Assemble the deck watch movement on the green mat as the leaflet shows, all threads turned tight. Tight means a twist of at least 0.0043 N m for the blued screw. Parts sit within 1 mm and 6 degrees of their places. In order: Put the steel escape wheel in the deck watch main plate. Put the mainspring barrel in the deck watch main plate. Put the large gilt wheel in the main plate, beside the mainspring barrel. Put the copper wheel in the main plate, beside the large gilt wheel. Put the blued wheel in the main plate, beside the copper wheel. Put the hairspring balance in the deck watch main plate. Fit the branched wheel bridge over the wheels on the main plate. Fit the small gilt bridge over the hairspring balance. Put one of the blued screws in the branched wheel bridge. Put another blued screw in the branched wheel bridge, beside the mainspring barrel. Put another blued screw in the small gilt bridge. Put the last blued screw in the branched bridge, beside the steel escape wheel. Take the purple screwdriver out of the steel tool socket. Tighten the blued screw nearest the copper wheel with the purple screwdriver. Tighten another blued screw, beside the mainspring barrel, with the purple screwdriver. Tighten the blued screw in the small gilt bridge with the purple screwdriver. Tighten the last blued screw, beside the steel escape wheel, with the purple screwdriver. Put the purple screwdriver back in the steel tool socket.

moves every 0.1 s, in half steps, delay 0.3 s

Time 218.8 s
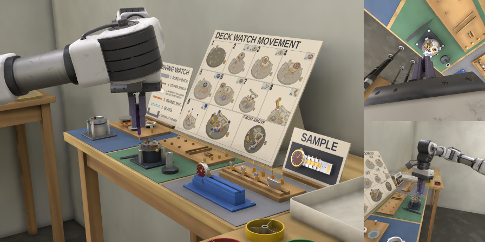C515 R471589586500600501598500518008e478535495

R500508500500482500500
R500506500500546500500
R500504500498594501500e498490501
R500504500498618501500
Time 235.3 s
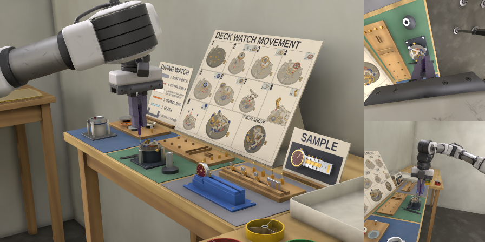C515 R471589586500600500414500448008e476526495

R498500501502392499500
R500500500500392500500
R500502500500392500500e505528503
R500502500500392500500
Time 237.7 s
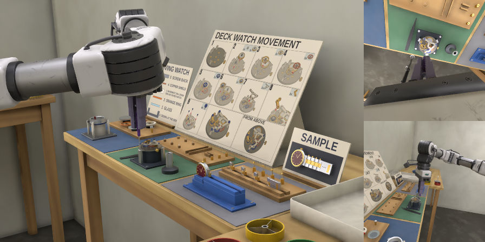C515 R471590586500600501571501429008e478537495

R500504500497626500500
R500504500497624500500e497480503
R502504499498624501500
R502502499500616500500
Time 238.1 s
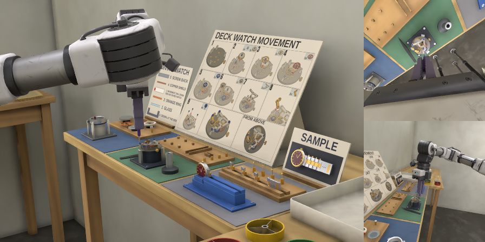C515 R471590586499600501488501401008e477532495

R500500500500574500500
R500496500500522500500
R500496500500456500500
R500498500500406500500
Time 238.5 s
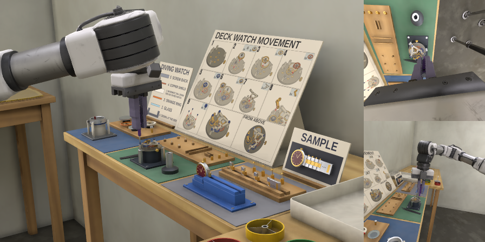C515 R471590586500600501419500442008e476527495

R498500501500382500500
R498500501500378500500e507532502
R500500500500378500500
R500500500500380500500
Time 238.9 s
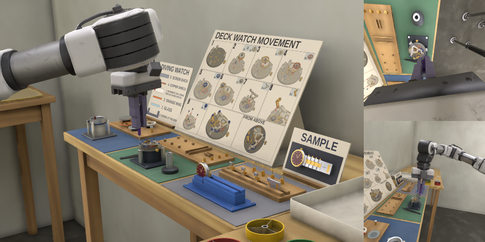C515 R471589586499600501448500414008e477530495

R500500500500380500500
R500500500501378502500
R500500500501378502500
R499502498502378499500
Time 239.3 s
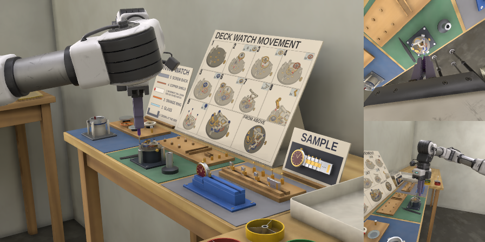C515 R471589586499600500534500406008e478536496

R499500498502378499500
R499500498501378502500
R500500500501378502500e503524503
R500502500500386500500
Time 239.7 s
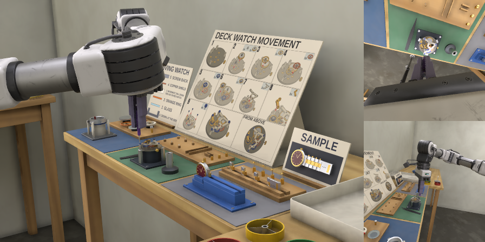C515 R471589586500600501595500468008e479539496

R500504500500428500500
R500506500500480500500
R500506500500536500500
R500504500500576500500
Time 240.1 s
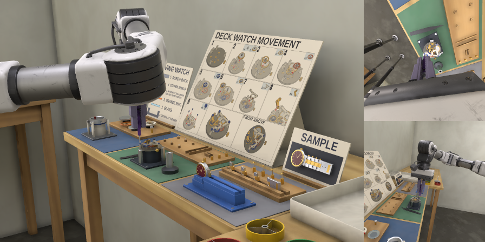C515 R471589586499600501587500549008e479543496

R500504500500596500500
R500504500499600498500e500496500
R500504500497600500500
R501504502498600501500
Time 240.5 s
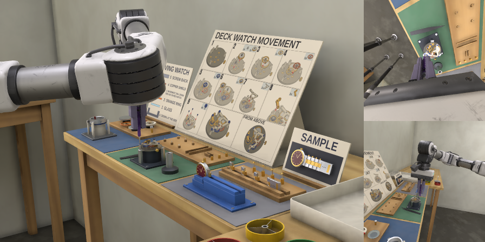C515 R471590586499600501598501519008e479541496

R501504502500600500500
R500504500500594500500
R502504499500562500500
hold
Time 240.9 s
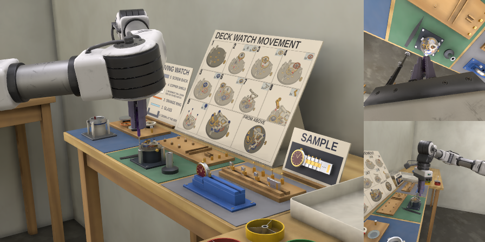C515 R471590586499600501587501450008e479539496

R500500500
R500496500
R500494500
hold
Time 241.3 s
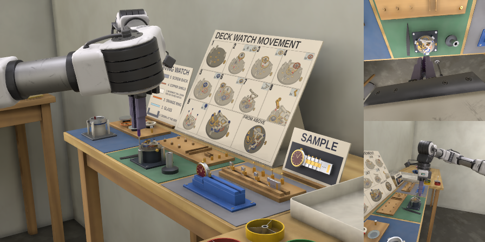C515 R471590586499600501564501423008e479538495

hold
hold
R500502500500450500500
R500502500500400500500
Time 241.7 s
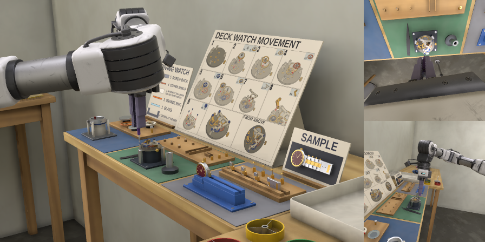C515 R471589586499600501563501423008e479537496

R500502500500380500500
R499502498500388500500
R499504498500428500500
R500506500
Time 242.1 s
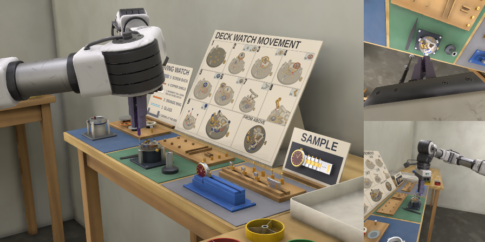C515 R471589586499600501595501470008e479540496

R500506500500496500500
R500504500500508500500e500508500
R501504502500548500500e500502500
R501504502500590500500
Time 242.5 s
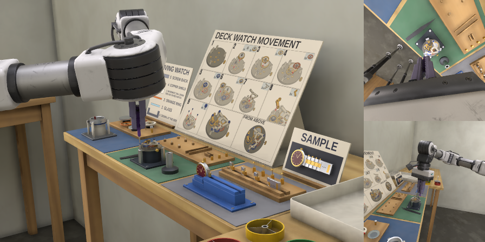C515 R471590586500600501600500501008e479541496

R501504502500612500500
R500504500500608500500
R500504500498570501500
hold
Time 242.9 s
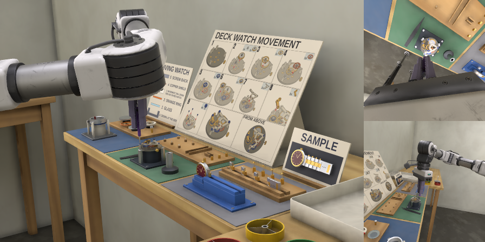C515 R471590586500600501587501450008e479539496

R500500500500506500500
R500496500
R500494500
hold
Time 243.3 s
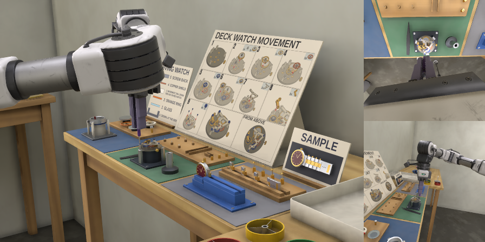C515 R471590586499600501568501426008e479538496

hold
hold
R508494491500510500500e499506493
R517488483500522500500e496498483
R524490476500530500500e493494477
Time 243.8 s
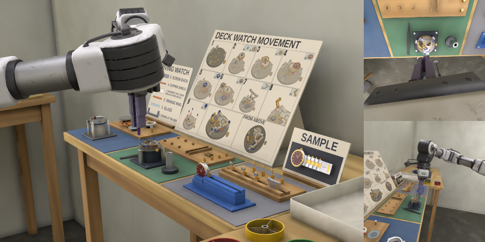C515 R471589586499600501567501426008e478537496

R528494471500534500500
R531496468500536500500
R531498468498536501500
R531502468498536501500
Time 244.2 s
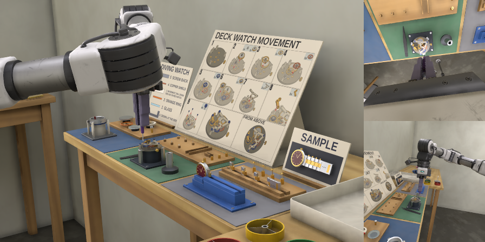C515 R475587582500600501554501416008e477537491

R532504470499536498500
R532504470499536498500
R529506469500536500500
R523510477500530500500
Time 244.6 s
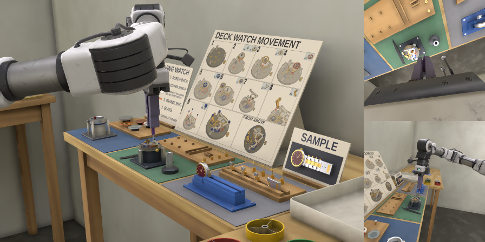C515 R481587576499600501529501404008e475536484

R517514483500522500500
R509510492500512500500
hold
hold
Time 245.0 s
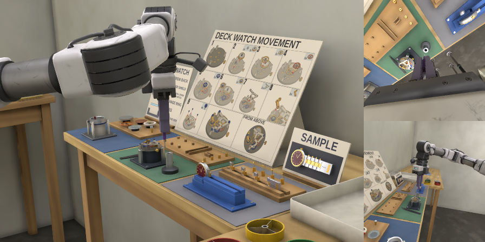C515 R487589570499600501506501400008e473536480

hold
R500502500500500497500
R500504500500502494500
R500508500
R500514500
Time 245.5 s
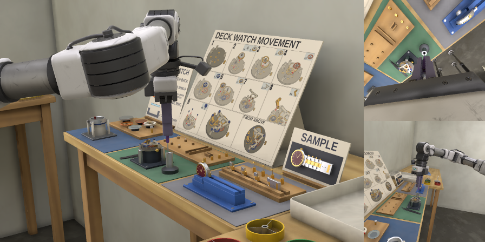C515 R488590569500600501502501400008e473536480

R500522500
R500526500
R500526500
R501522502
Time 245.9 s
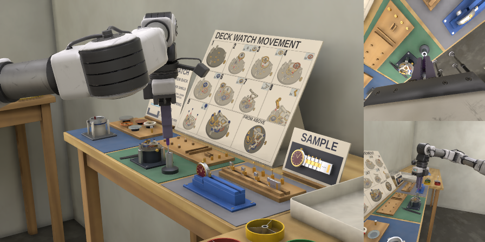C515 R488592569502600501502501400008e473537479

R503518500
R502514499e502516499
R500508500e502514499
R500504500e500502500
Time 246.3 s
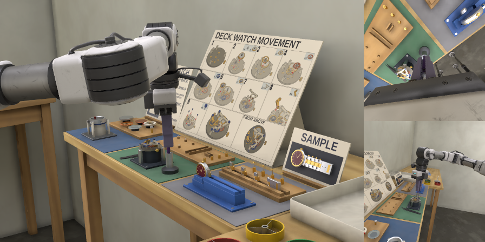C515 R488597570502600501502501400008e474539479

R500502500e500500500
hold
R500500500
hold
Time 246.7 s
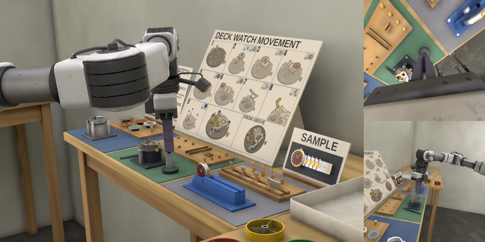C515 R488599570502600501502501400008e474541479

hold
R500500500500500500514
hold
hold
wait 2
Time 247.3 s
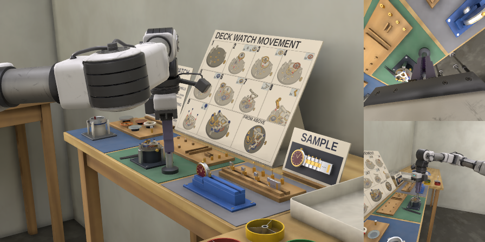C515 R488599570502600501502501400009e474541479

hold
hold
R489490499
R476480500
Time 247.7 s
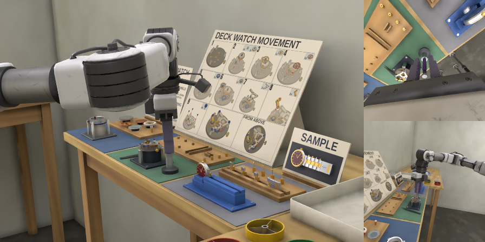C515 R488599570502600501502501400022e474541479

R470472497
R469470495500500500503
R468464494500500497500
R467460492502500493507
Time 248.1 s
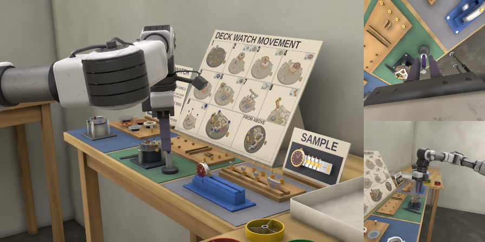C515 R485596569502600501502501400022e473539478

R467456489508500488500
R468452485511500482511
R467448481511500480500
R469446479511500480504
